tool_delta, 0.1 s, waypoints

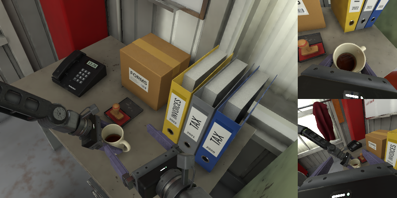R -18 474 274, -56 26 79, 82 6 57, 110. L -81 721 415, 66 74 14, 21 0 -98, 78. Camera 1486, 4 75 65, 100 -5 0

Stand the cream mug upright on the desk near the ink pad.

R500499500500500500500 L460440465517499481490
